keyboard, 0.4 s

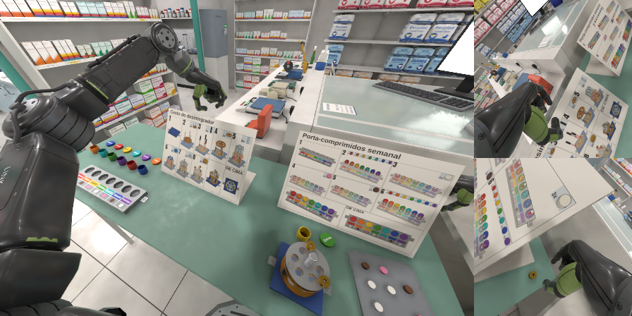R 649 450 302, 0 100 0, -26 0 97, 23, tips 15 21 124, 15 73 126, 6 43 74, -10 40 66, -22 40 60. L -89 233 522, 0 100 0, -87 0 -49, 16, tips 17 -25 107, 17 -69 108, 7 -44 74, -10 -41 66, -21 -39 60. Base. Camera 554, 0 65 76, 100 0 0

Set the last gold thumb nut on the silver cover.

R> a6 f50 q4 x1
